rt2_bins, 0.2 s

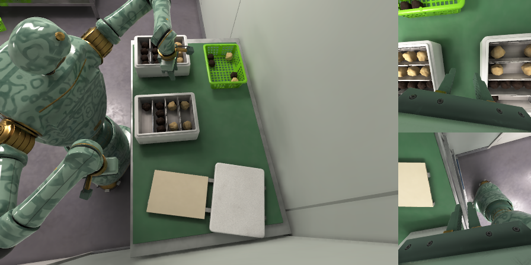R 426 -205 159, 1 0 -100, -87 -50 -1, 14. L 440 290 171, 9 15 -98, 24 -96 -12, 41. Base. Camera 720 -265 921, -8 41 -91, 92 38 9

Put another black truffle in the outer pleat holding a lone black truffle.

0 128 128 128 128 128 128 223 145 166 128 123 132 114 160 128 128 128
